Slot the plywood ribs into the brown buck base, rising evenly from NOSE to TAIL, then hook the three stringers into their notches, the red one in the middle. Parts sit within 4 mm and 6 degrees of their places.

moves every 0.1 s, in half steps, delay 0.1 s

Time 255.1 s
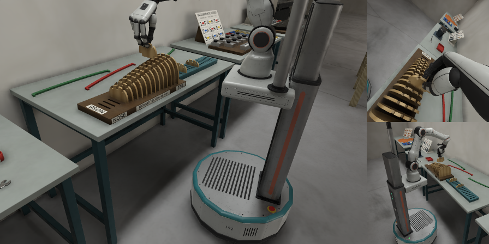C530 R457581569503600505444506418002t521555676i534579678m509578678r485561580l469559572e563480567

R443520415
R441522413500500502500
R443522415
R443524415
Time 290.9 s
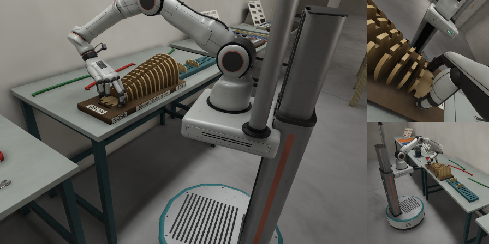C530 R422634518501600498582498443113t522499677i533633678m509635678r486557593l469555584e476523498

Rm500495500
R502500500m500495500
Rm500495500
R502502500m500495500
Rt500505501i500499500m500499500
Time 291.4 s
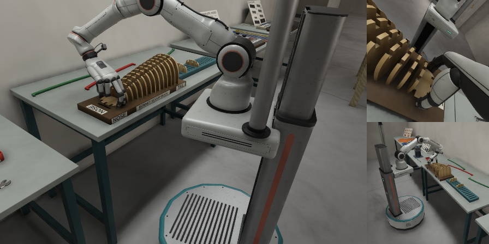C530 R422634518501600499582498443112t522499676i533635678m509630678r486557593l469555584e476523498

Rt500510501i500497500m500497500r500501497l501501497
Rt500514501i500495501m500495500r500500496l501501496
Rr500500496
R504500500i500495501m500494500r500500496l501501496
Rr500500496
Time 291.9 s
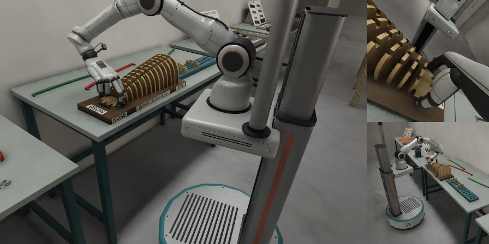C530 R422634518501600499582498443109t522501677i533634678m509630678r486557590l470556581e476523498

R504502500m500494500r500501496l501501497
Rr500501496l500501497
hold
Rr499501496l500501497
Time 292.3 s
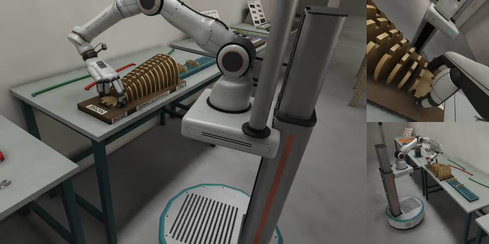C530 R422634518501600499582498443109t521502677i534633679m509629678r487558584l470558576e476523498

hold
Rr499501497l500501497
hold
Rr500502499
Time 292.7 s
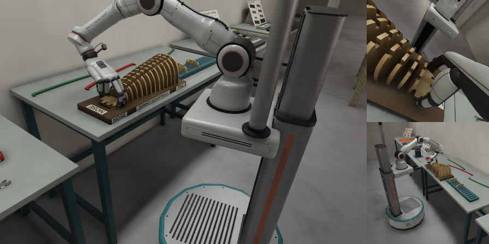C530 R422634518501600499582498443109t521502677i534633679m509629678r486558581l469559573e476523498

R500500496
R498500492
R493500486r499502499
R491500480
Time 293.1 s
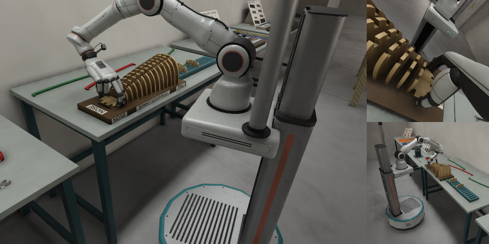C530 R421634517502600499582498443108t522502677i534634679m509629678r486560580l469559572e476523497

R487500477
R485500477
R482500473
R480500469
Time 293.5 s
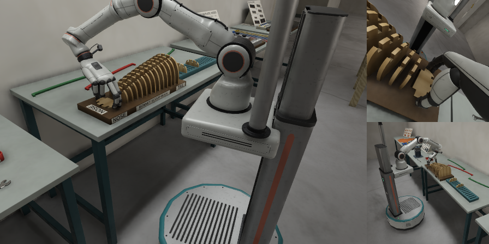C530 R418633512502600499582498443108t522502677i534634679m509629678r485561579l469559572e474525495

R480500467
R480500467
R480500469
R482500473
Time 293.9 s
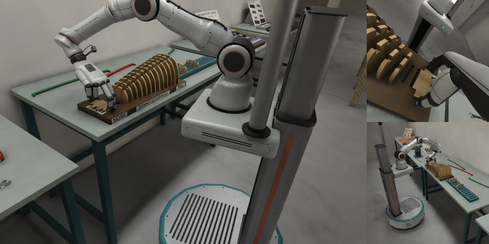C530 R413633504502600499582498443108t522502677i534634679m509629678r485561579l469559572e471527491

R487500477
R489498479
R489500483
R491500486
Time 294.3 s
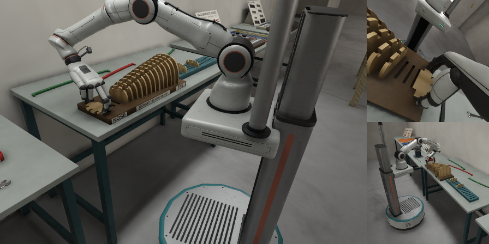C530 R410633500502600499582498443108t522502677i534634679m509629678r485561579l469559572e470529489

R495500490
hold
hold
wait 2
Rt500508500i499496500m500496500
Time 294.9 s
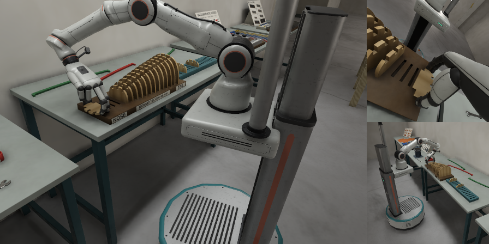C530 R409634498502600499582498443109t522502677i534634678m509629678r485561579l469559572e469530489

Rt500502500i500499500m500499500
Rt500499500i500501500m500501500
Rt500499500i500502500m500502500
R500498500t500498500i500502500m500502500
Rt500498500i500503500m500503500
Rt500494500i500506500m500508500r500499502l500499502
Rt499495500r500498506l501498505
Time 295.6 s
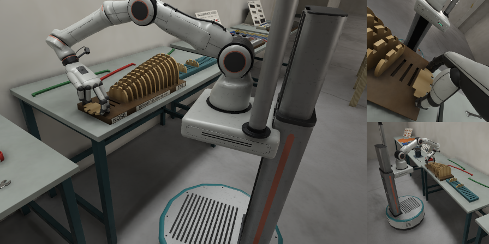C530 R409634498502600499582498443115t522498676i534638678m509633678r485561579l469559572e469530488

Rt499496500i500502500r501495507l501496506
Ri500498500r500498508l501498507
Rr500500505
Rr500501505l500501504
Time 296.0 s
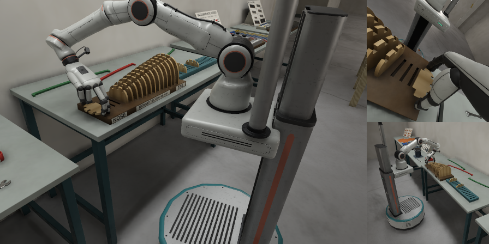C530 R409634498502600499582498443125t522493676i534640678m509639678r486557588l469556580e469530489

Rr500500503l501500502
R504496500r500500503l501500502
R504488500t500504500i500498500m500496500r500499502l501499502
R502472500t500510500i500492500m500491500
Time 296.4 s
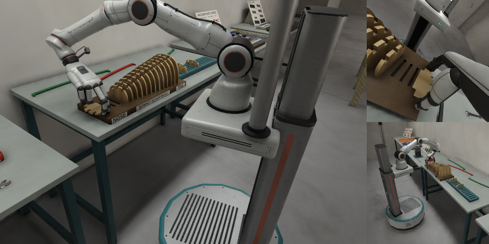C530 R409633498502600499582498443124t521493676i534639678m509639678r486558592l470556583e469530489

R502456502t500513500i500489500m500488500
R502448500500496500500t500512500i500489500m500488500
R504450500498492500500t500512500i500489500m500488500
R504468498496486502500t500512500i500489500m500488500
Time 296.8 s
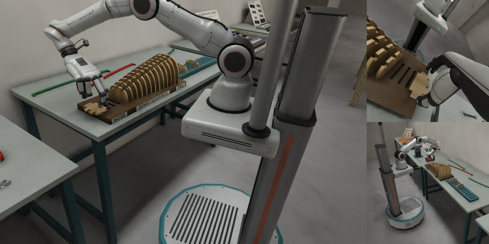C530 R409624498501600498584498445097t522508677i534627678m509625678r486557594l470555584e471525488

R504486498494482502500t500511500i500489500m500488500
R504498496494476502500t500510500i500489500m500488500
R506498496492470504500t500509500i500488500m500488500
R506496494490466505500t500509500i500488500m500488500
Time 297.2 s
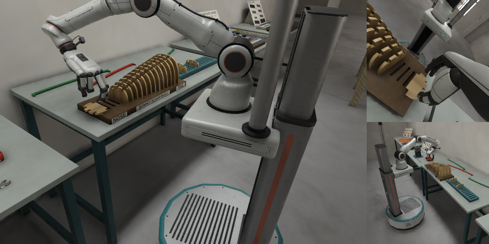C530 R409621497499600493591499460068t522521677i534612678m509610678r486557594l470555584e472523486

R504496496492466504500t500509500i500487500m500488500
R504498496492466504500t500509500i500493500m500495500
R506496494490466503500t500509500i500494500m500495500
R506496496490464503500t500501500m500498500
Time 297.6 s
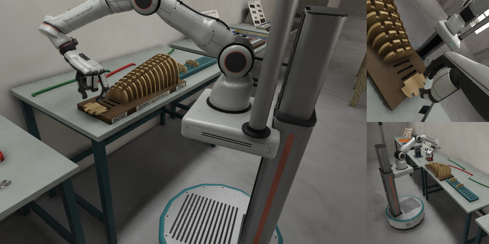C530 R409620496497599485599500485045t522532677i534599678m509598678r486557594l470555584e472521484

R504496496490466503500t500504499i499494499m500495499r500501497l500501498
R504496496490466503500t500502500i500498500m500499500r500501500l500500501
R504496496490464503500t500504499i500498499m500499499l501500500
R504496494490464503500t499500500i500501500m500502500r500500502l500500501
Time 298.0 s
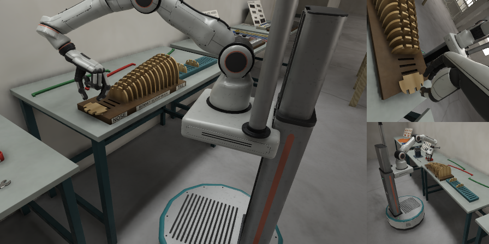C530 R410620494501597475599503516036t522537676i534594678m509594677r486558593l470555584e473519481

R504498496490466501500t499500500i500501500
R504498496490466501500m500501501
R502498498490466501500
R502496496490466501500
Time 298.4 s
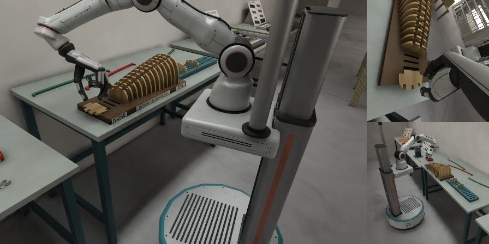C530 R411619493507595469592506539037t521537676i533595678m509596678r486557594l469556584e473518479

R500496498490466501500
R500496498488464501500
R502498498488464499500
R500498498490466499500
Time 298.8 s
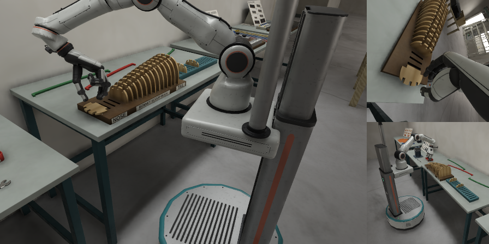C530 R411619492516592463578511562037t521537676i533595678m509596678r486557594l469556584e473517478

R498498498490466501500
R498498498488464501500
R498498498488466499500
R498498498490466499500
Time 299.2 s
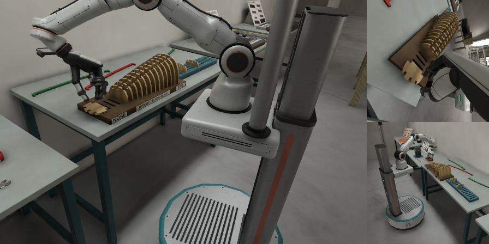C530 R411619491527588461559517579037t521537676i533595678m509596678r486557594l469556584e474516476

R498498498490464499500
R498498496490466499500
R496498496488466499500
R494498498488466499500
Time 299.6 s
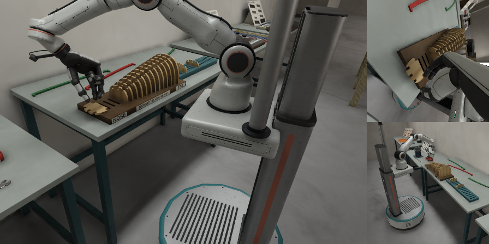C530 R410618490539584462536523590037t521537676i533595678m509596678r486557594l469556584e474516474

R494498498490466499500
R494498498490466499500
R494498496488466499500
R494498496488466499500
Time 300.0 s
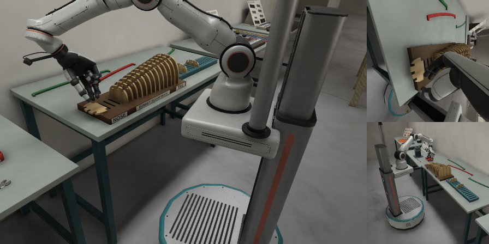C530 R409618490552579468509533594037t521537676i533595678m509596678r486557594l469556584e473516472

R494498496488464499500
R494498496488466497500
R494498496488466497500
R494500496488466499500
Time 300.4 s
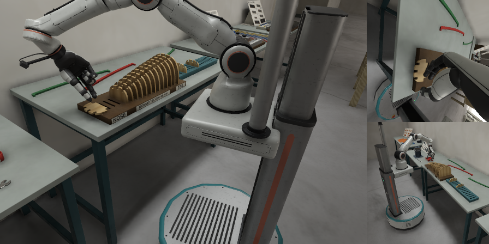C530 R408618490561575475488541590037t521537676i533595678m509596678r486557594l469556584e473516471

R494498494488466499500
R492498494488466499500
R492498494488466497500
R494498494488466497500
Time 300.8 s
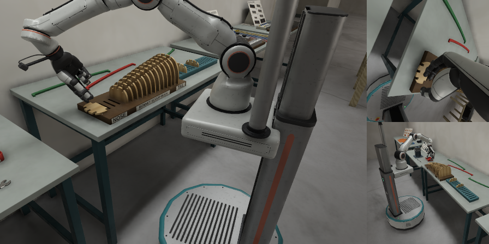C530 R406618489569571485465550580037t521537676i533595678m509596678r486557594l469556584e474515470

R496498492488466497500
R496498492488466497500
R494498494488468499500
R494498494488468499500
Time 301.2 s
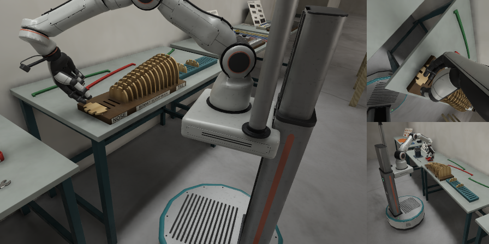C530 R405618488574568498448558563037t521537676i533595678m509596678r486557594l469556584e474515469

R496498494488466497500
R498500492488466495500
R498500494488466497500
R498500494488466497500
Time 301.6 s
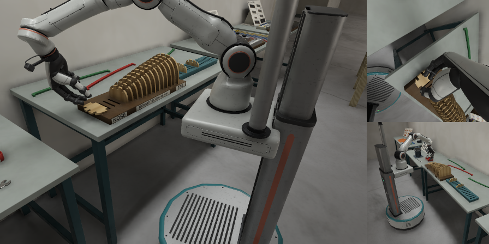C530 R403618487575565512436565541037t521537676i533595678m509596678r486557594l469556584e474514468

R498500494488466497500
R498500492488466495500
R498500494488466495500
R500500494488468497500
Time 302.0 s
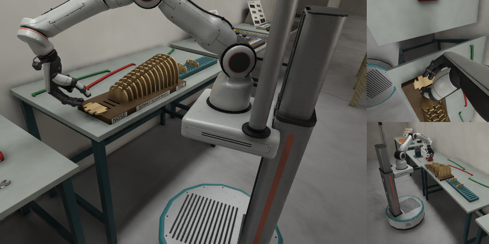C530 R402618486572564526431571517037t521537676i533595678m509596678r486557594l469556584e474514468

R500500494488468497500
R500500494486466497500
R502502496488466495500
R502502496488466495500
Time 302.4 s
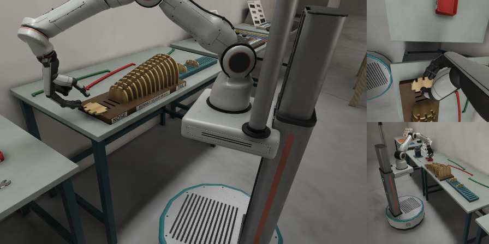C530 R401619485566565538433574491037t521537676i533595678m509596678r486557594l469556584e475513467

R500502494488468497500
R500502496488466497500
R500502496488466497500
R500502496488466497500
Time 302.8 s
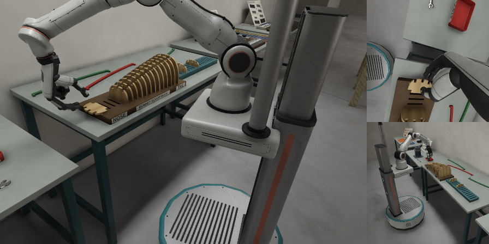C530 R400620484557566549442574467037t521537676i533595678m509596678r486557594l469556584e476512467

R502504498488468497500
R502510498490470499500
R502518502490474499500
R506530506492480498500
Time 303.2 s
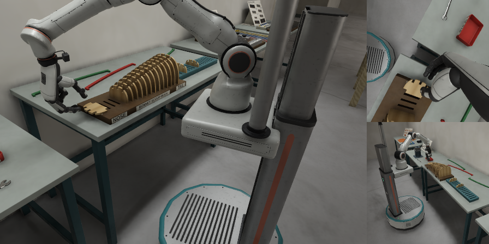C530 R399622484545569557454572448037t521537676i533595678m509596678r486557594l469556584e476511467

R509542510494486498500
R509538510498492500500
R506526508
R506512506
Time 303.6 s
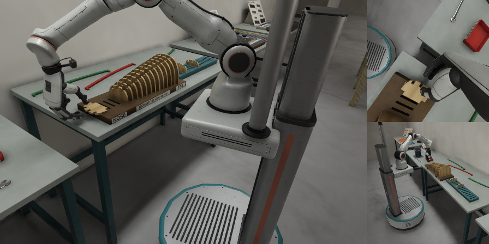C530 R400631486540571559460571442037t521537676i533595678m509596678r486557594l469556584e475513468

R504504502
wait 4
R502498502
hold
hold
R506502508
